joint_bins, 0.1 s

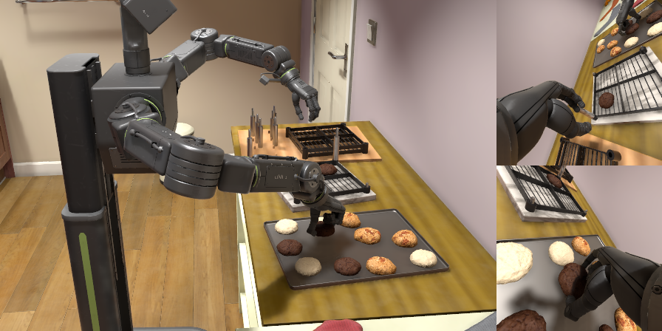R joints 102 64 -120 112 80 -34 13, 503 -224 893, 0 0 -100, 77 63 0, 35, tips 13 7 95, 13 71 94, 5 37 56, -8 34 50, -18 33 46. L joints 119 70 -116 117 92 -42 3, 506 225 1028, 15 -3 -99, -72 68 -13, 26, tips 12 -20 105, 19 -59 105, 5 -59 105, -9 -34 54, -18 -33 47. Torso joints 690. Camera 319 -1362 1551, 0 92 -39, 100 -1 -1

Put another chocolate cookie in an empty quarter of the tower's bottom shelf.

132 119 128 132 126 127 137 62 128 128 128 128 128 128 128 128 128 128 128 128 128 128 128 130 141 129 137 136 118 115 82 128 128 128 128 128 128 128 128 128 128 128 128 128 128 128 128
